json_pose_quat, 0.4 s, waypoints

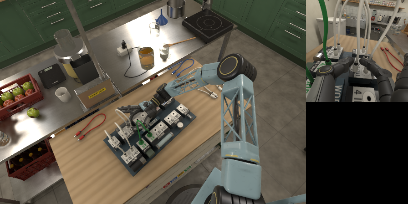R 657 -103 111, 13 96 -26, 99 -11 7, 15, tips 0 -21 175, 30 124 157, 0 17 178, -30 125 157. Base. Camera 194 151 1087, 40 -38 -83, -76 -65 -7
{"arm": {"position": [0.657, -0.103, 0.111], "rotation": [0.384, -0.579, -0.544, -0.471], "gripper": 0.015, "thumb": [0.000, -0.021, 0.175], "index": [0.030, 0.124, 0.157], "middle": [0.000, 0.017, 0.178], "ring": [-0.030, 0.125, 0.157]}, "base": [0.000, 0.000, 0.000]}

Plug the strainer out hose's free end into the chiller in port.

{"arm": {"gripper": 0.002, "thumb": [0.000, -0.015, 0.175], "middle": [0.000, 0.009, 0.178]}}
